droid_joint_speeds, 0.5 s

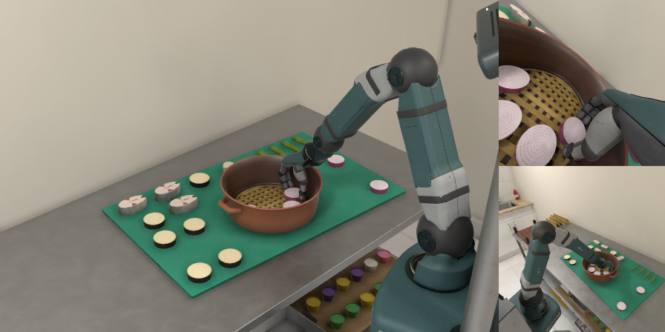R joints 26 19 124 -1 0, 516 -210 47, 0 0 -100, 89 -45 0, 50, tips 16 10 125, 21 76 125, 4 75 125. Torso joints 586. Base. Camera -178 1218 1080, 43 -74 -52, -86 -50 0

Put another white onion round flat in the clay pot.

[0.07, -0.26, -0.16, 0.42, 0.00, 0.31, 0.000, -0.005, 0.000, 0.000, 0.017, 0.000, 0.000, 0.021, 0.000, 0.000, 0.000, 0.000, 0.000]
